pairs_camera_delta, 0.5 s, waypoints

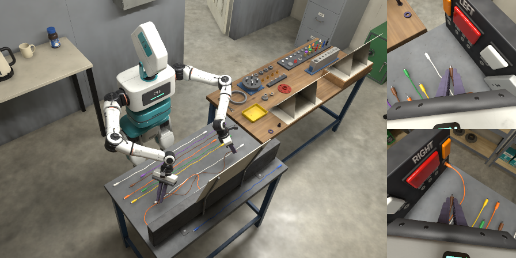R -187 391 1840, -23 92 32, -92 -31 24, 10. L 256 136 2102, 42 61 67, 21 65 -73, 10. Base. Camera 1716, 4 -67 -74

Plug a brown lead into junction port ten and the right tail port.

R: position x=-3 y=+1 z=-15 rotation rx=+1.0 ry=-13.8 rz=-14.8 grip=-10 | L: position x=-88 y=+46 z=-60 rotation rx=-5.8 ry=+12.8 rz=+14.9 grip=-10 | base forward=+0 left=+0 turn_left=+0.0
